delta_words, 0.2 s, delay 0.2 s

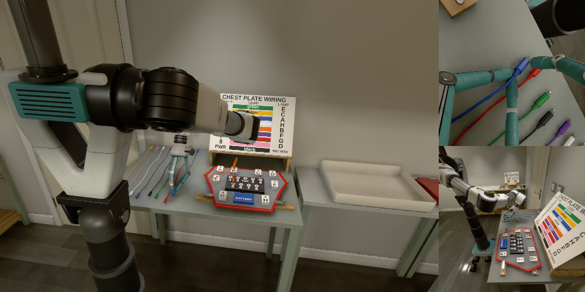R -185 663 862, -9 87 -49, -93 -25 -28, 19, tips 0 -7 199, 29 17 201, -6 4 199. Base. Camera 1549, 1 46 89, 100 -2 0

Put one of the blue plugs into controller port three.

R right 0 close 6t500500500i492495500m500500500 B500500500
